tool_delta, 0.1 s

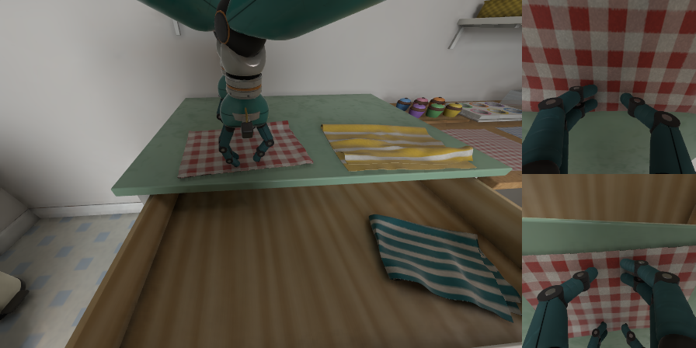R -35 232 337, -4 99 11, -99 -2 -17, 31, tips 0 -25 145, 12 24 146, -12 24 146. L -66 231 496, -1 99 12, -99 1 -15, 32, tips 0 25 146, 12 -24 147, -12 -24 147. Base. Head 17 40. Camera 1054, 0 64 76, 100 0 0

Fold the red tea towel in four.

R500500504500500500500t500500500i500500500m500499500 L500501504500500500501t500501500i500499500m500500500 B500500500
